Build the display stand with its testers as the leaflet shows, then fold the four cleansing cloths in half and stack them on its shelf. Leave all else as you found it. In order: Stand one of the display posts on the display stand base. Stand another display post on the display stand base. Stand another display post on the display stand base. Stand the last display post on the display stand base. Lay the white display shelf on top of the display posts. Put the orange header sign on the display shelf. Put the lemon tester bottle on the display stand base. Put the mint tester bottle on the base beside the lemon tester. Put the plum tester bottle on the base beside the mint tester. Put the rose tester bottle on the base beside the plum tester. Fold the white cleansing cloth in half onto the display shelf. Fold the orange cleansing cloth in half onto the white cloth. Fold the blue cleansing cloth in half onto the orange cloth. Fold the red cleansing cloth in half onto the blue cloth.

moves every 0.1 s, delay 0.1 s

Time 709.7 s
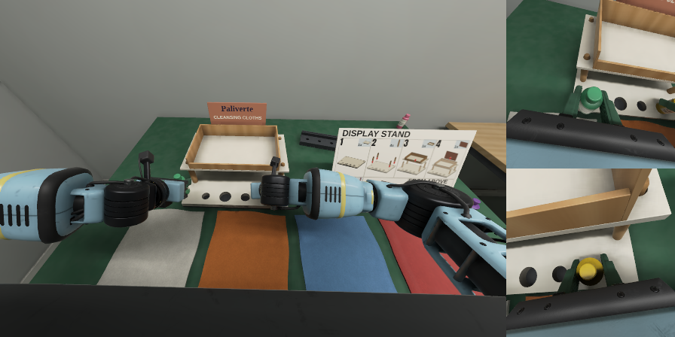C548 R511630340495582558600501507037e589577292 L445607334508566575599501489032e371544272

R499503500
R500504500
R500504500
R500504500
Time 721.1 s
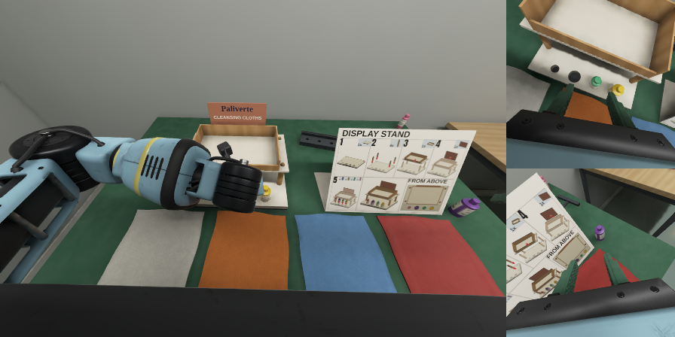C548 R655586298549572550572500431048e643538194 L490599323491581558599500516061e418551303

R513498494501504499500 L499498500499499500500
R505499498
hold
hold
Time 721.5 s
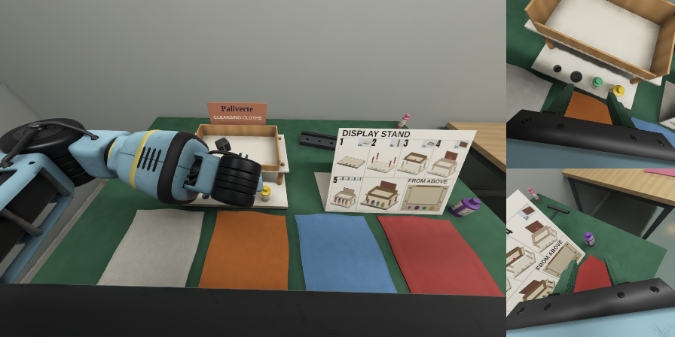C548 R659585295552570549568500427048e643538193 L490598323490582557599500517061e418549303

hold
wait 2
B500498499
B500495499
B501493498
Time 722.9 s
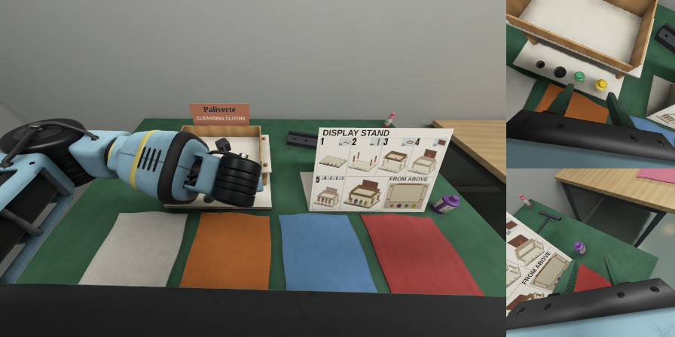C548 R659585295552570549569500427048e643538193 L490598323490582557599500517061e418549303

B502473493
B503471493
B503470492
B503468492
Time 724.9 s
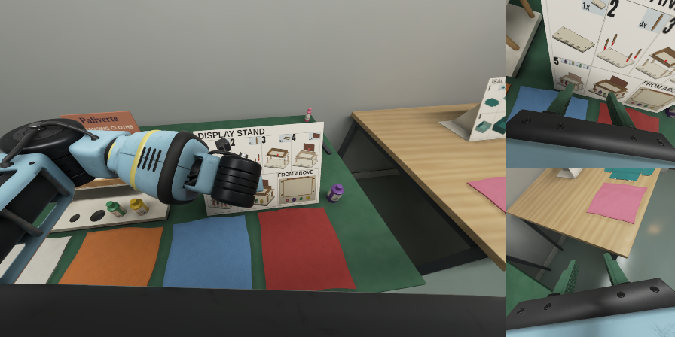C548 R659585295552570549569500427048e643538193 L490598323490582557599500517061e419549303

B503462490
B503463490
B503464491
B503465491
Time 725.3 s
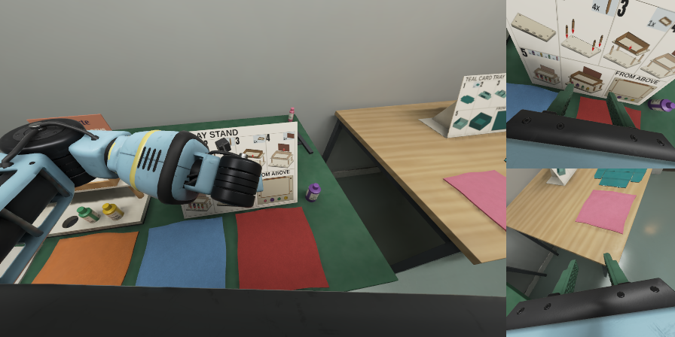C548 R659585296552570549569500427048e643538193 L490598323490582557599500517061e418549304

B503466491
B503468492
B503470492
B503471493
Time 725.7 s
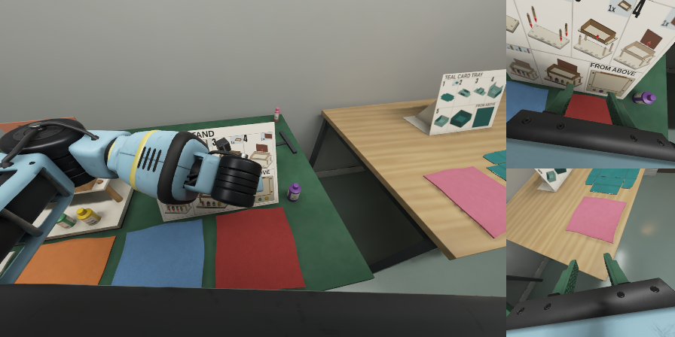C548 R659585296552571549569500427048e642538193 L490598323490582557599500517061e418549304

B502473493
B502475494
B502477494
B502479494
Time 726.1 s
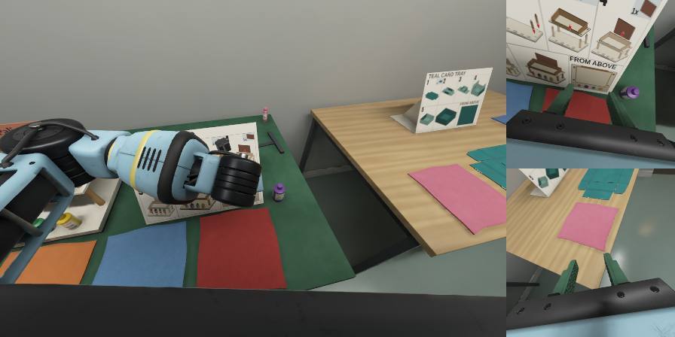C548 R659585296552570549569500427048e642538193 L490598323490582557599500517061e418549304

B502481495
B502483496
B501486496
B501488497
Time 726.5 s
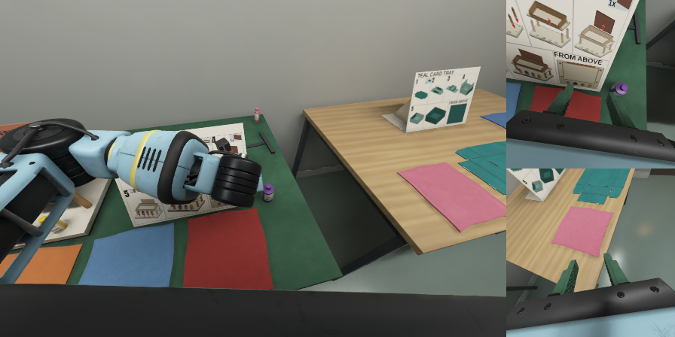C548 R659585296552571549569500427048e642538193 L490598323490582557599500517061e418549303

B501491498
B501493498
B500495498
hold
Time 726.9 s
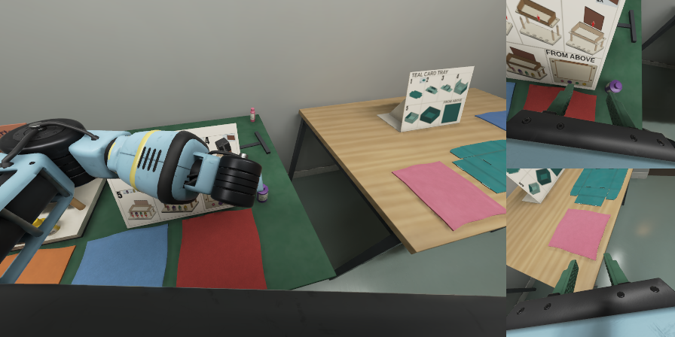C548 R659585295552571549569500427048e643538193 L490598323490582557599500517061e418549303

hold
hold
hold
hold
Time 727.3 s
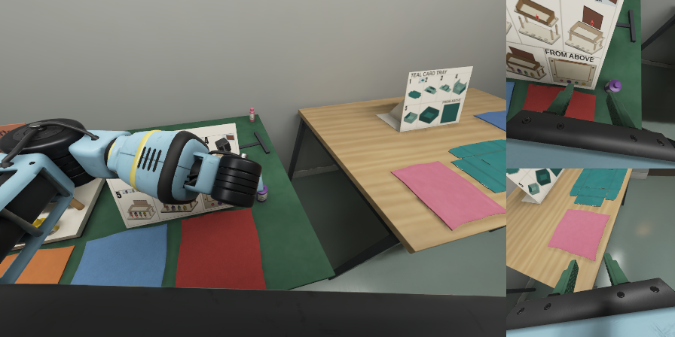C548 R659585295552570549569500427048e643538193 L490598323490582557599500517061e419549303

hold
hold
hold
L505504502
L511508505
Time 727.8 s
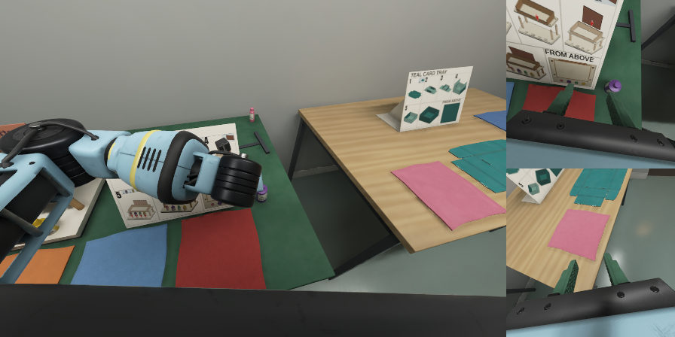C548 R659585296552570549569500427048e643538193 L490598323490582557599500517061e419549304

L517513507
L522515509500499500500
L524517510
L524518510
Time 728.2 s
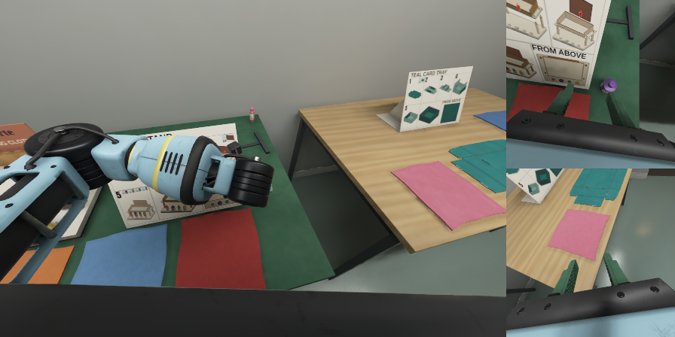C548 R659585296552570549569500427048e643538193 L498604326490582556598500518061e428554305

L523518510e523507501
L523519510500499500500
L519520511
L514524510
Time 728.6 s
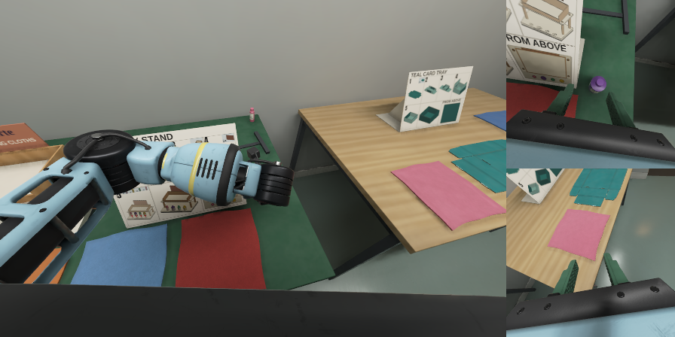C548 R659585296552570549569500427048e643538193 L508612330489582556598501519061e438558305

L507521509
L504516506
L501509503
hold
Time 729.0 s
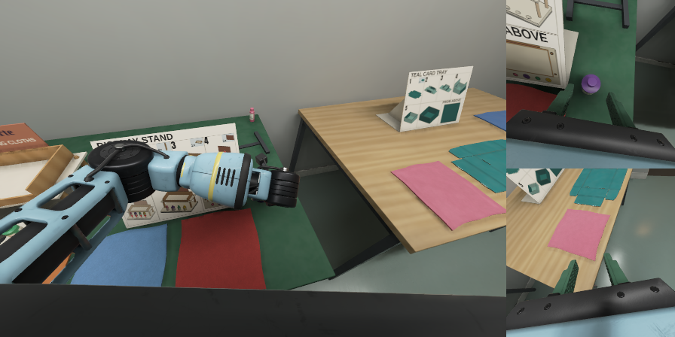C548 R659585295552570549569500427048e643538193 L511621334489582556598501519061e440562304

hold
L499503503
L499507507
L498512510
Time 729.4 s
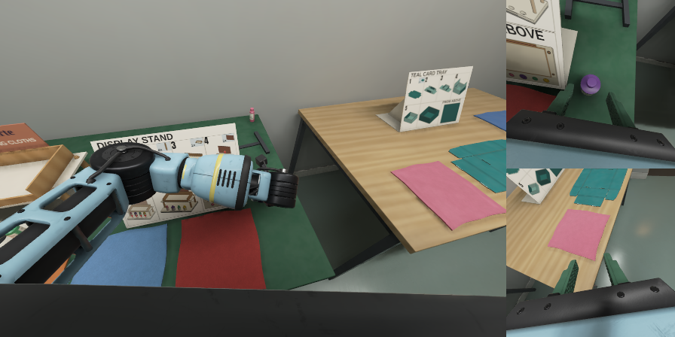C548 R659585296552570549569500427048e643538193 L510622335489582556598500519061e440562304

L498515513500500499500e499503499
L497516514
L497515515
L497517514
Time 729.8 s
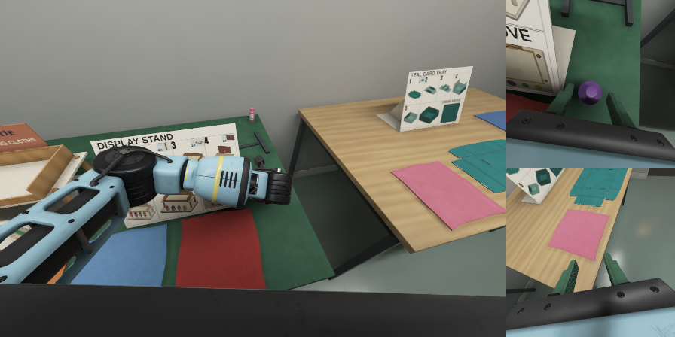C548 R659585296552570549569500427048e643538193 L509629341489582556598500519061e440565303

L497515514
L498513511
L498509508
L499505504
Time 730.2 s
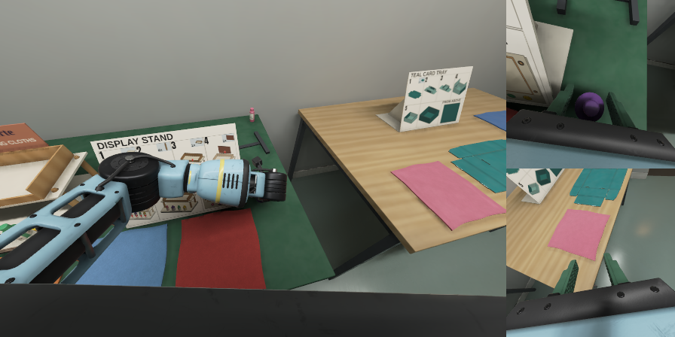C548 R659585296552570549569500427048e643538193 L508635346489582556598500519061e440567302

hold
hold
hold
L501500498
L501500497500500500497
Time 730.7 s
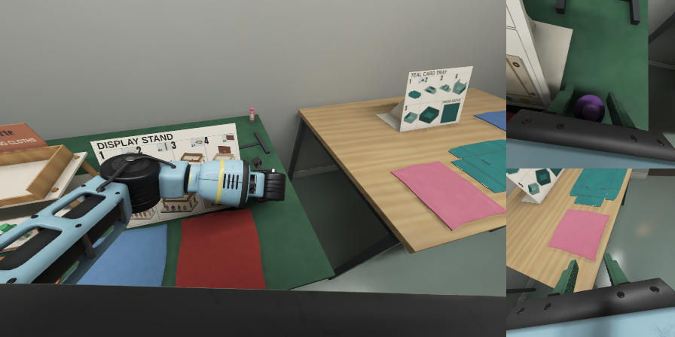C548 R659585296552570549569500427048e643538193 L508635346489582556598500519061e440568302

L501500495
L501500493
L500500494
L500500496
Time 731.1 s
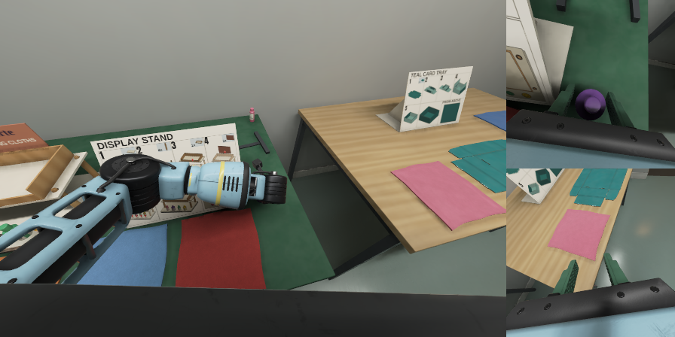C548 R659585296552570549569500427048e643538193 L508635344489582556598500519058e440568302

hold
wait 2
L500500500500501500470
hold
L500500500
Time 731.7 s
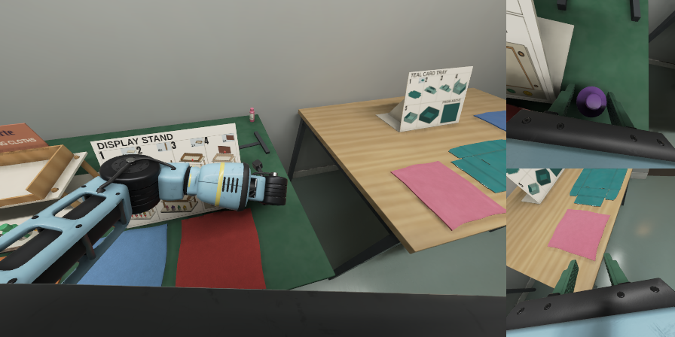C548 R659585296552570549569500427048e643538193 L509635343490582556598500518058e440568302

hold
hold
hold
hold
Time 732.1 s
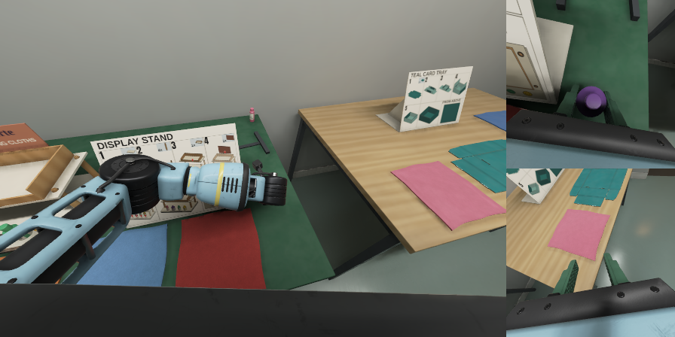C548 R659585296552570549569500427048e643538193 L509635343490582556598500518042e440568302

hold
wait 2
L500491499e500492503
L500481498
L498470497
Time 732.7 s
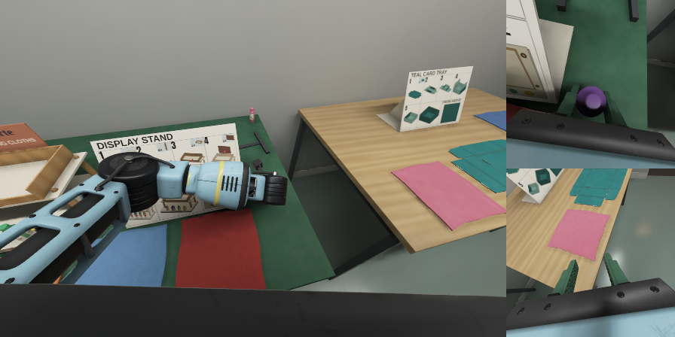C548 R659585295552571549569500427048e643538193 L509631342490582557598500518042e439565303

L494464493
L487463488e483479504
L481468484500501501500
L478471481
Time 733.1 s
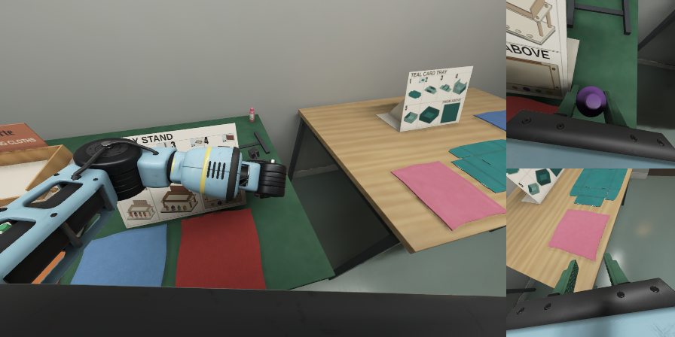C548 R659585296552570549569500427048e643538193 L504616338490582557599500517042e432558305

L477473480500501500500
L476472480500501500500
L476473480500502500500e475483497
L476473480e476482497
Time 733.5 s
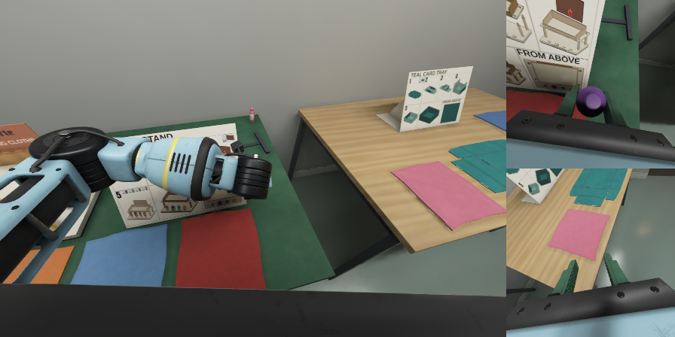C548 R659585296552570549569500427048e643538193 L494605329492582557599499515042e421552304

L476472480500501501500e477483496
L476473480499501501500e477485494
L478473482e478484494
L481479485500501500500e482487494
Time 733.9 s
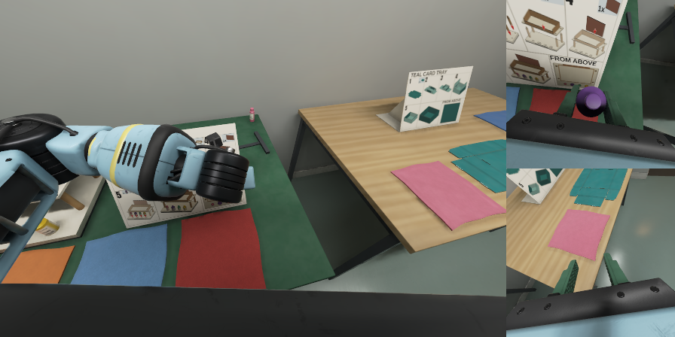C548 R659585296552570549569500427048e643538193 L484593321493582557599500513042e411544302

L487485489e487485495
L493491494e494488497
L498497498
hold
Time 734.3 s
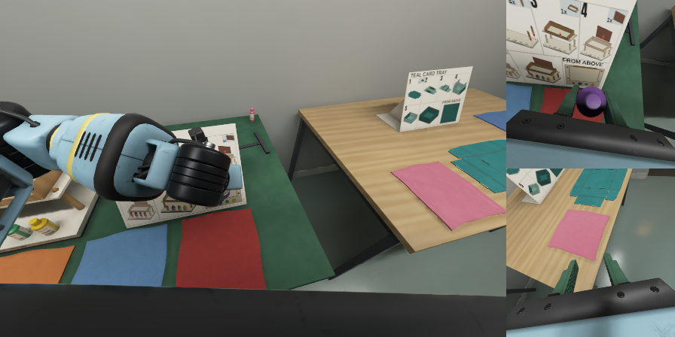C548 R659585296552571549569500427048e643538193 L480588318493582557599500512042e407540300

hold
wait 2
B501500504
B502501514
B505502529
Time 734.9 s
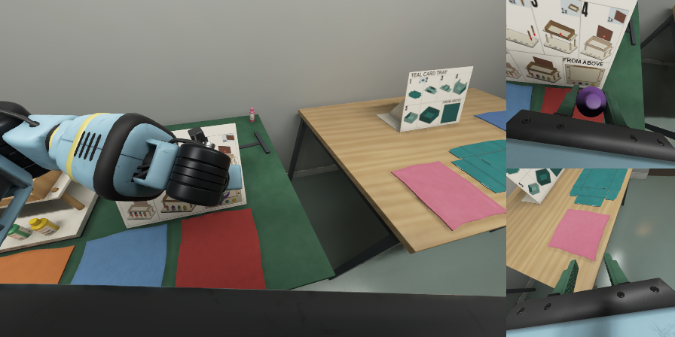C548 R659585296552570549569500427048e643538194 L480588318493582557599500512042e406540300

B508503544
B510504556
B511505566
B512505571
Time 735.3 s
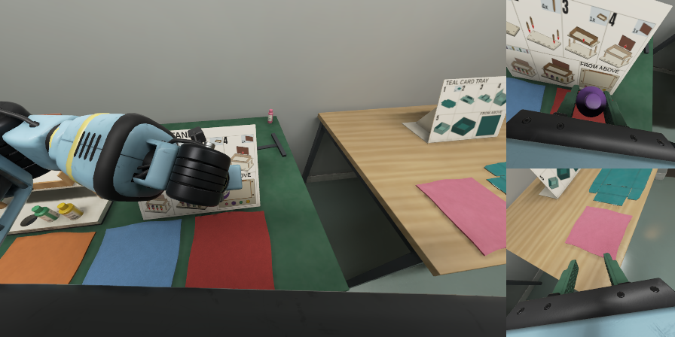C548 R659585296552571549569500427048e643538197 L480588318493582557599500512042e404540298

B512505572
B512505571
B511505565
B509504557
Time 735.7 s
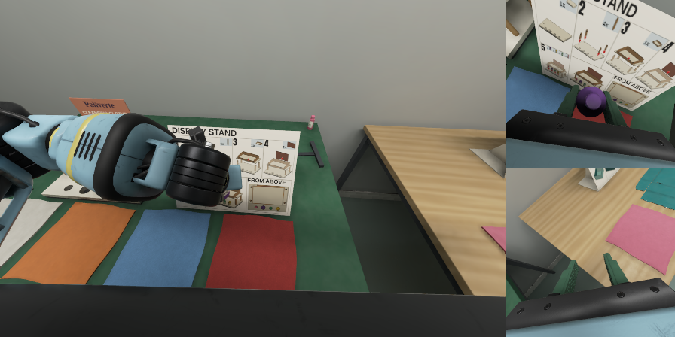C548 R659585296552571549569500427048e643538197 L480588318493582557599500512042e405540298

B507503544
B505502530
B503501516
B502499509
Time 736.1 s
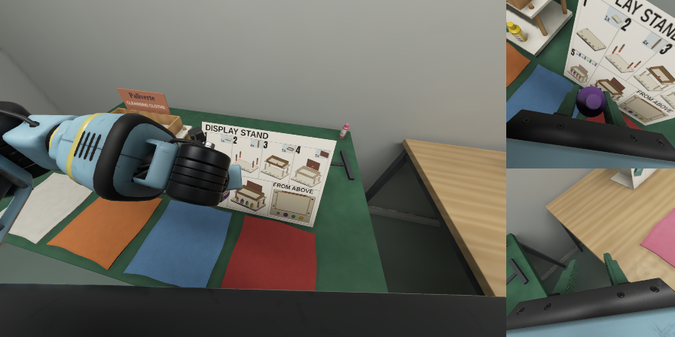C548 R659585295552571548568500427048e643538193 L480588318493582557599500512042e407540300

B504498517
B509497532
B513496548
B516495559
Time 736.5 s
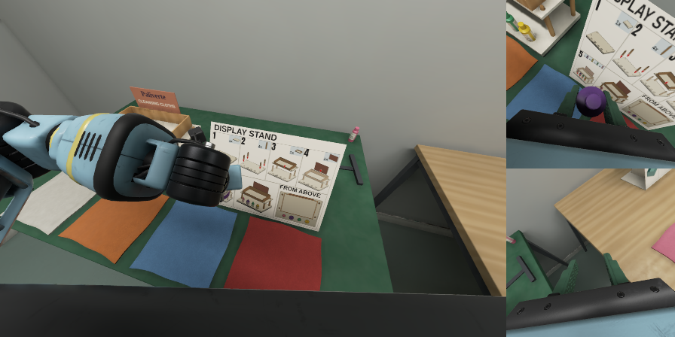C547 R659585296552570549569500427048e643538197 L480588318493582557599500512042e406540300

B518495567
B520494571
B519494570
B518495566
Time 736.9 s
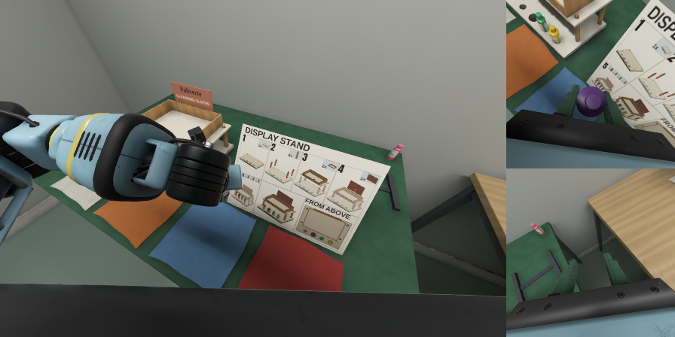C548 R659585296552570549569500427048e643538198 L480588318493582557599500512042e405540299

B515496557
B512496547
B508497531
B504499516
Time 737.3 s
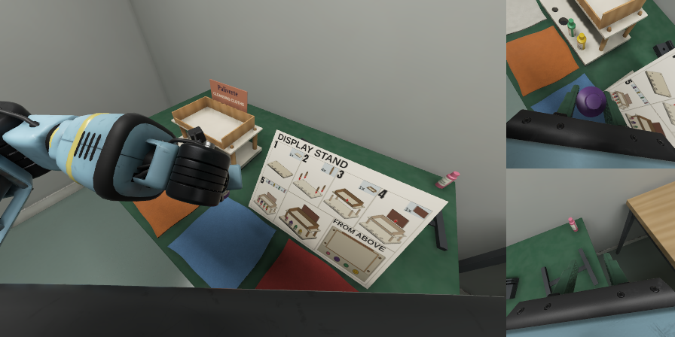C548 R659585295552571548568500427048e643538194 L480588318493582557599500512042e407540299

hold
hold
hold
hold
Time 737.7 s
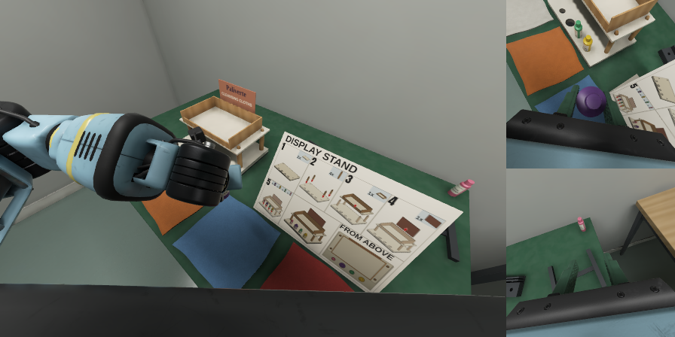C548 R659585296552570549568500427048e643538193 L480588318493582557599500512042e407540300

hold
hold
hold
R504504505
